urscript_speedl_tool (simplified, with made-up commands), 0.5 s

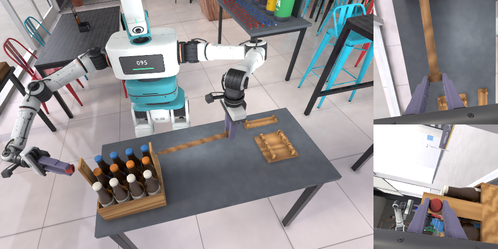R -502 671 427, 96 4 -27, -6 100 -6, 30. L 128 657 560, 1 100 0, -22 0 97, 30. Base. Camera 936, -5 73 68, 100 7 0

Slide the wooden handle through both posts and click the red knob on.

right: speedl(in_tool([0.010, -0.017, 0.026, 0.08, 0.02, 0.13]), a=5)
right: rq_move(214)
left: speedl(in_tool([0.001, 0.000, 0.000, 0.00, 0.00, 0.00]), a=5)
left: rq_move(255)
set_base([0.000, 0.000, 0.000])
